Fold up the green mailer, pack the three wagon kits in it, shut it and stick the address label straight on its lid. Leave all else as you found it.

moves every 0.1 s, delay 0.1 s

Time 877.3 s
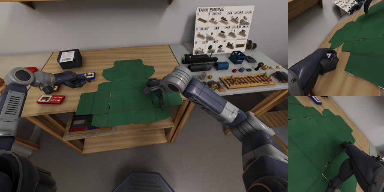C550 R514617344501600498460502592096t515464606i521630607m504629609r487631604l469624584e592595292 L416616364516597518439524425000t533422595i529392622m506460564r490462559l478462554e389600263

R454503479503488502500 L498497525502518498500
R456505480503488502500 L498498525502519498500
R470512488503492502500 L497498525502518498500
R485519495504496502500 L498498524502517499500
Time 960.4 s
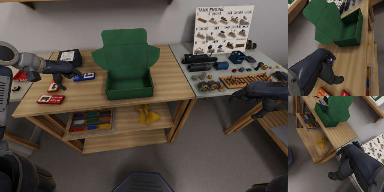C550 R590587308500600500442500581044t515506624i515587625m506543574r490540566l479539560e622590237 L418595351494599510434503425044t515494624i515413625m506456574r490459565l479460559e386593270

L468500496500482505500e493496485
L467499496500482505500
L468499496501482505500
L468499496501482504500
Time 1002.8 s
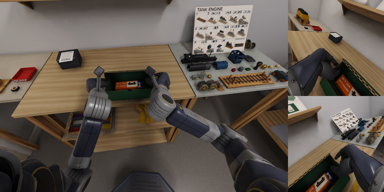C550 R510591354451549572579490560014t515528624i515570625m507544569r490541561l478540556e578610288 L457597355531549581593500464000t515465623i517449625m506455562r490457556l478458551e438632261

R502481481510492488500m500500502l500500502
R502483484511491488500m500500502r500500502
R502484485511491488500m500500502r500500502
R501485486511491488500m500500502r500500502l501500501e521487498 L501501499
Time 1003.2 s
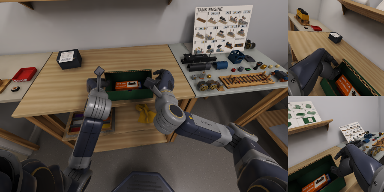C550 R511584347451547574567466566014t515527624i515568625m507544572r490541563l478539558e585607287 L457597356531549581593500464000t515465623i517449625m506455562r490457556l478458551e438632261

R499485488511492487500r500500502e520484501
R497486490511492487500m500500502l501500501e518484500
R494487492511491488500e517484500
R493487494511491488500r500499501
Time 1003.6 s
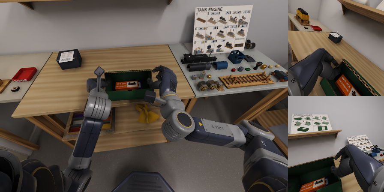C550 R510577342451544575550444566014t515527624i515568625m507544574r490541565l479539559e593601287 L457597355531550581593500464000t516465623i517449625m506455562r490457556l478458551e438632261

R492487494511491488500i500499500
R490487494511491488500
R488489494511492488500
R483492495511492487500e505480508
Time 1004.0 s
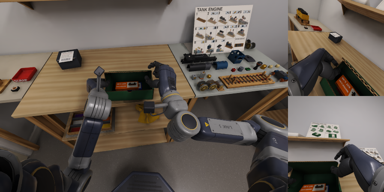C550 R506572340449542575529426561014t515527624i515568625m507544574r490540566l479539559e599593288 L457597355531550581593500464000t516465623i517450625m506455562r490457556l478458551e438632261

R476495496511491487500e498480513 Le497499501
R470497496510491488500e491483517
R468499497510491488500e487485517 Lt502491498
R470499497510492489500e487487515
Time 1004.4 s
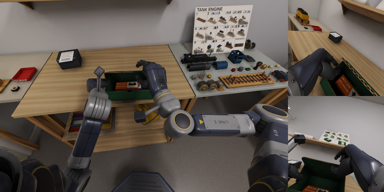C550 R495570338447540575506414550014t515527624i515568625m507544574r490540566l479539559e598585293 L457597355531550581593500464000t516465623i517450625m506455562r490457556l478458551e438631261

R482499498507495493500e492491509
R494499498
hold
hold
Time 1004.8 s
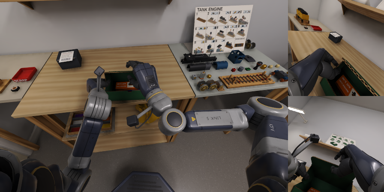C550 R488570338446539575495410543014t515527624i515568625m507544574r490540566l479539559e595581298 L457597355531550581593500464000t517465624i517450625m506455562r490457556l478458551e438631261

R501503503500502500500t500503500i500497500
R501507507500504500500
R501509508500505500500t500503500i500496500
R501509508501505500500t500503500i500496500
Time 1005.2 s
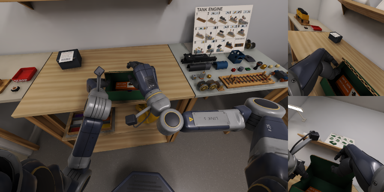C550 R489572340449539577497410543011t515529624i515565625m507544574r490540566l479539559e594582298 L457597355531550581593500464000t517465624i517450625m506455562r490457556l478458551e438631261

R500505504501503500500t500503500i500496500
Ri500496500
Rt500503500i500496500
Rt500503500i500496500 Lt500491497i501510496
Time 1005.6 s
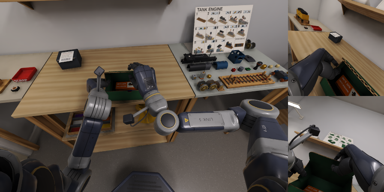C550 R489574342452538579498410543006t515532624i515561625m507544574r490540566l479539559e592585298 L457597355531550581593500464000t517465624i517450625m506455562r490457556l478458551e438631261

Ri500496500
Rt500503500i501496500
Rt500503500i501496500
Rt500503500i501496500
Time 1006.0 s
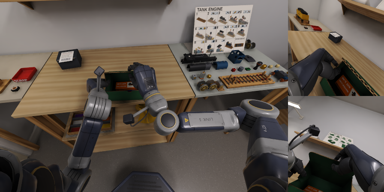C550 R489573342452538579498410543000t515535624i516556625m507544574r490540566l479539559e592585298 L457597355531550581593500464000t516465623i517450625m506455562r490457556l478458551e438631262

Rt500503500i500495500
Rt500503500i500497500
Rt500503500i500500499 Lt500493498i501507497
Rt500503499i501494498 Lt500498499i500503499
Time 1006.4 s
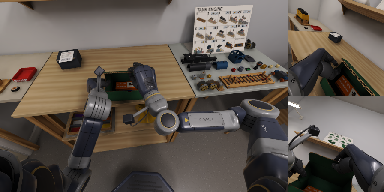C550 R489573342452538579498410543000t515538624i516554626m507544574r490540566l479539559e592585298 L457597355531550581593500464000t516465623i517450625m506455562r490457556l478458551e438631262

Rt501511496i502487495m500499497r500501498l500500498 L500499499t500501500i500499500
Rt502520492i503481491r500500497 L500499498t500502500i500498500
Rt503523490i504482491m500500497l501500497 Lt500503500i499497500
Ri503483492m500500497r500500497 L500498498t500504500i499496500
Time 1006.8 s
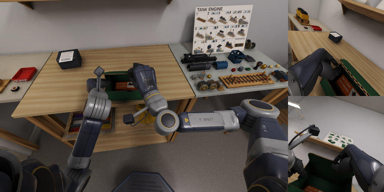C550 R489574342452538579498410543000t516537624i518550625m507543572r490540564l479539558e592585298 L457597355532550581593500464000t516467624i517448625m506455562r490457556l478458551e438631261

R500500499t502521491i503481491m500500497r500500497l501501498 L501496496500502500500t499512501i498482500m500501505r500502504l501502502
Rt502519492i504480491m500500497l500500498 L502488489501507503500t500520501i499479500m500501504l500501503
Rm500500497r500500497l500500498 L501481482503513507500t500526501i499474501m500501508r500502507l501502506
L494479483504518511500t500527500i499471500m500500505r500500504l500501503
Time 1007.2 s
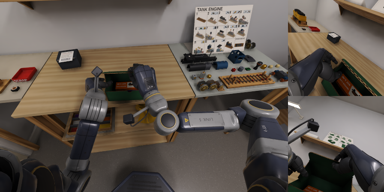C550 R489574342452538579498410543000t516540623i517552625m507544568r490540561l479540555e592585298 L458594352536550579590504457023t515482625i515430625m507456566r490459559l478459553e438632261

Rm500500497r500501497l500501498 L484480489504520513500t500523499i500471499m500500506r500500502l501502503
L475484497505521515500t500515499i500477498m500500504r500500502l500501503
Rm500500497r500501498l500501498 L471489504507521517500t500510498i501487498
L475494512508521518500
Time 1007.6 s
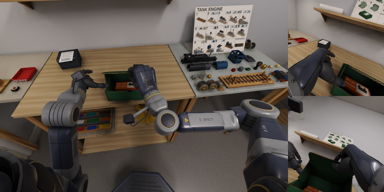C550 R489574342452538579498410543000t516540623i517552625m507544565r490541558l478541553e592585298 L450586349548554570570524433067t515509624i515397624m506457573r490459563l479461558e437632254

L482498517508522518500r500500502l500500501
Rm500501499r500501499l500501499 L487500519507522518500
L489500520507521518500e466488511
L492501522507521518500r500501501e464485513
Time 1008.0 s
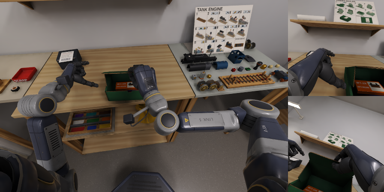C550 R489574342452538579498410543000t516540623i517552625m507544563r490541557l478541552e592585298 L442586356553560560536547420071t515512623i515395624m506457574r490459565l478461559e429630256

Rr499501499 L495503523507521517500e466482516
L500504524507522517500
L505505525507522518500
L509506527507521518500
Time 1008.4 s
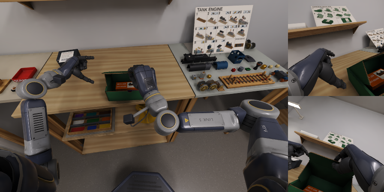C550 R489574342452538579498410543000t515540623i517552625m507545563r490542556l478542551e592585298 L440588365554568550501559419071t515512623i515395624m506457574r490460566l478461559e414623263

L511507528507521518500
L511508527508521518500
L512509526508521517500
L514510523507521517500
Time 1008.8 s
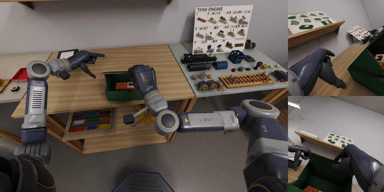C550 R489574342452538579498410543000t515540623i517552625m507545563r489542556l478542551e592585298 L445592379548578540455561435071t515512623i515395624m506457574r490460566l478461559e406612277

L517512519507521518500
L521515514507521518500
L524518511507521518500
L525519508507520518500
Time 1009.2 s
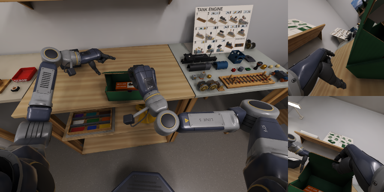C550 R489574342452538579498410543000t515540623i517552625m507545563r489542556l478542551e592585298 L453598387539586534423551461071t515512623i515395624m506457574r490460566l478461559e406601291

L525519506507520518500
L524520501507520517500e510483520
L523519495506519516500
L515512489504512510500
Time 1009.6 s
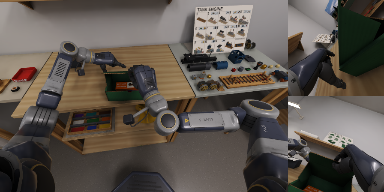C550 R489574342452538579498410543000t515540623i517552625m507545563r489542556l478542551e592585297 L463608388526590534405530492071t515512623i515395624m506457574r490460566l478461559e411593301

L506504487502505504500
L501500490
hold
hold
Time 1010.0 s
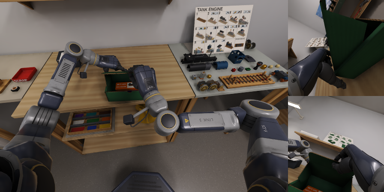C550 R489574342452538579498410543000t515540623i517552625m507545563r489542556l478542551e592585298 L465610385523591534403524500071t515512623i514395624m506457574r490460566l478461559e411594301

L501500498
Li502499500
R501502500502501500500
R501509497508501500500
R501515495514500501500e501511494 Li503500500
R501515498517500501500
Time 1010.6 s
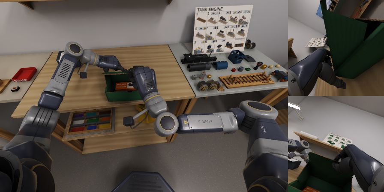C550 R489575341452534581499407538000t516540623i517552626m507545563r489542556l478542551e592587297 L465610385523591534403524500072t515512623i514394623m506457574r490460566l478461559e411594301

R500513505518500501500 Li503499500
R500512512518500500500
R499512516517500500500 Li504497499
R498515519514501500500t500515494i504477489r500501500
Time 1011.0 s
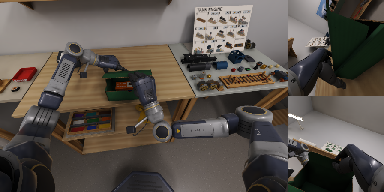C550 R489578342451510587500401512000t516542622i516553626m507545563r489542556l478542551e592590296 L465610385522591535403524499071t515512623i512396624m506457574r490460566l478461559e411594301

R498519521509501500500t501514494 Li507496499
R498522522504500499500 Li508494499
R498519517t502516493i504475489e491500505 Li509494499
R499511509i503477490 Li508496499
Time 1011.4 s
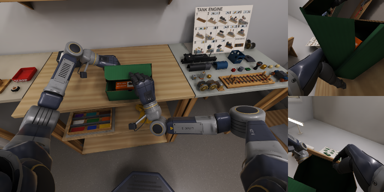C550 R489583348451497587501400496000t515540623i517555626m507545563r490543556l478542551e589591297 L465610385522591534403524498071t515512623i513396624m506457574r490460566l478461559e411594301

R499507506 Li508499500
R500506506498501499500 Li508500500
R500506505 Li508500501
Li508501501
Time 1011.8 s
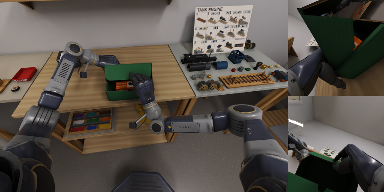C550 R489585350451494587501400494000t514539623i516556627m507545563r490543556l478542551e587591298 L465610386522591534403524498070t515512623i514398624m506457574r490460566l478461559e411594301

Rt506520492 Li508502502
Li508503502
Li508504502
hold
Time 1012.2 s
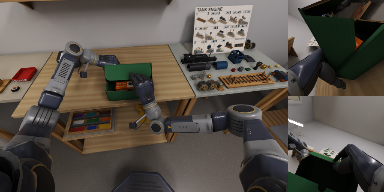C550 R489585349451494587502400494000t514539624i516556627m507545563r490543556l478542551e587591298 L465609386523591534403525498069t515512623i515400625m506457574r490460566l478461559e411594301

Li508504501
Li507504501
Rt507521491i504476490
hold
Li507503502
Li507504502
R500505504495499498500t504512496i502487496 Li507505502
R501505501491496498500t500501500i500499500 Lt499500500
R501506500487495498500t500499500i500501500
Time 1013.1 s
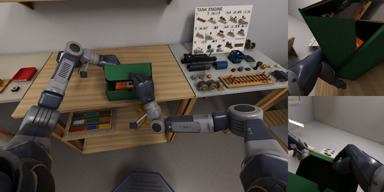C550 R489585349449496586501400496000t514538624i516558627m507545563r490543556l478542551e587591298 L465609386523591534403525498068t515513623i515402626m506457574r490460566l478461559e411594301

R501506500485497498500t500498500i500500499 L501502495502502501500
R500506500483500497500t501497500i500500499 L501503495503502501500t500498500
R500507499482500497500t501495499i499506498m500499502r500499502l500499501 L501503496504501501500i505504501
R500508499482500498500t502486499i499514497m500499506r500497503l501498503 L501503496505501501500t500497500
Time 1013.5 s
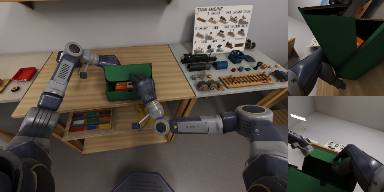C550 R489588349446516583498402518007t513532625i516562628m507545563r490543556l478542551e592589296 L465609385523590537403525499067t515512622i517403626m506457574r490460566l478461559e411594300

R500507500483500498500t501486499i498516495m500500505r501497504l501498506e504496499 L501504496506500502500t500497501i504503501
R500507499483500498500t501492500i499511494m500500506r500499506l500499504e504493501 L500504497507500502500t500497501
R500506499483500498500t500500501m500500506r500500505l500500502e503493501 L501505497507500501500i503502501
R501505500483500498500i499499499r500499503l500500502e503491502 L501505498508499501500t501498500
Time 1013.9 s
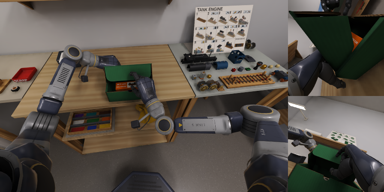C550 R489592348447537576496409541028t515520624i515581623m507544570r490540562l478540556e595588295 L465609386522586545403525499065t515510623i517403626m506457574r490460566l478461559e410597298

R501506499483500498500i499495501r500500502e502490503 L501506498511499502500i502503501
R501507498483501498500t500501500i499492502r500500502e502488505 L501507499513498502500
R501508498483500498500i499492502l501500502 L502507499514497502500t502499501i502503501
R501510498484500498500i500494502 L502508500514497502500
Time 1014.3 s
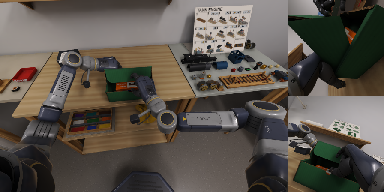C550 R489595347448555565494422562022t515522625i514576623m507544574r490540565l478540558e596584296 L465608387520578559403526500064t515508623i517402626m506457574r490460566l478461559e410603293

R501511498487500498500i500496502m499500501r500500501 L502508501514497502500i502502501
R501511498491500499500l500499501 L502509501514497502500t501498500i501502500
R500510498 L502510502514497502500t501499500
R500510499i500503501 L502511503513496502500t502499500i501503500
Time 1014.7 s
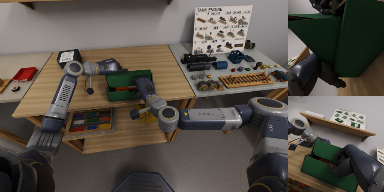C550 R489600345449566555493433574018t515523625i515567625m506543574r490540566l479539560e596581297 L465608388517565574403526501065t515509623i516400626m506457574r490460566l478461559e411610287

R500510500e499504499 L503512504512496502500t502499501i501500500
R501508500i500506502 L503513504510498501500i501496499
Ri499507502 L504513504506499501500t503499500i501494498
Ri499507501 Li501493498
